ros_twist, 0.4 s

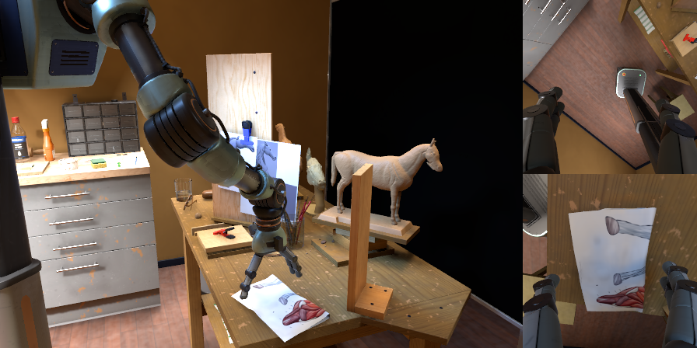R 256 -479 844, 4 -2 -100, 88 -48 5, 126, tips 0 -80 143, 12 80 144, -12 79 144. L 314 326 1378, 0 0 -100, 0 -100 0, 126, tips 0 75 145, 12 -74 147, -12 -74 147. Camera -561 -846 1353, 87 42 -25, 43 -90 -1

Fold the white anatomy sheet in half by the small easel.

right_twist: {linear: {x: 0.015, y: 0.015, z: -0.030}, angular: {x: -0.06, y: -0.13, z: 0.00}}
right_gripper: {position: 0.124}
right_thumb: {thumb_x: 0.000, thumb_y: 0.022, thumb_z: 0.004}
right_index: {index_x: 0.000, index_y: -0.020, index_z: 0.004}
right_middle: {middle_x: 0.000, middle_y: -0.014, middle_z: 0.004}
left_twist: {linear: {x: 0.000, y: 0.000, z: 0.000}, angular: {x: 0.00, y: 0.00, z: 0.00}}
left_gripper: {position: 0.126}
left_thumb: {thumb_x: 0.000, thumb_y: 0.000, thumb_z: 0.000}
left_index: {index_x: 0.000, index_y: 0.000, index_z: 0.000}
left_middle: {middle_x: 0.000, middle_y: 0.000, middle_z: 0.000}
